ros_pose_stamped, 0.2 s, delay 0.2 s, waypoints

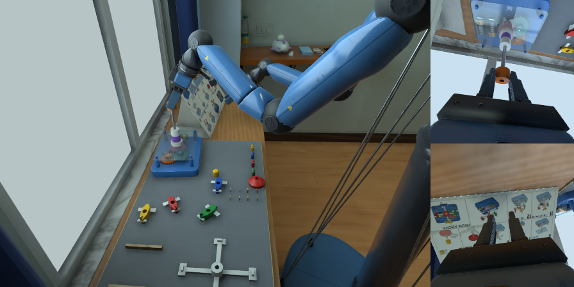R 647 -237 968, 68 33 -66, -44 90 0, 30. L 669 151 1112, 46 19 -87, -39 92 0, 30. Base. Camera 132 819 1502, 41 -73 -55, -88 -47 -4
right_pose: {position: {x: 0.6469, y: -0.2367, z: 0.9677}, orientation: {x: -0.208, y: 0.886, z: 0.094, w: 0.403}}
right_gripper: {position: 0.0296}
left_pose: {position: {x: 0.6686, y: 0.1506, z: 1.1124}, orientation: {x: -0.190, y: 0.948, z: 0.051, w: 0.252}}
left_gripper: {position: 0.0301}
base: {forward: 0.0000, left: 0.0000, turn_left: 0.000}

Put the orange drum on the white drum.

right_pose: {position: {x: 0.6469, y: -0.2367, z: 0.9678}, orientation: {x: -0.208, y: 0.886, z: 0.094, w: 0.403}}
left_pose: {position: {x: 0.6687, y: 0.1497, z: 1.1045}, orientation: {x: -0.187, y: 0.949, z: 0.050, w: 0.251}}
left_gripper: {position: 0.0000}
base: {forward: 0.0000, left: 0.0003, turn_left: 0.000}
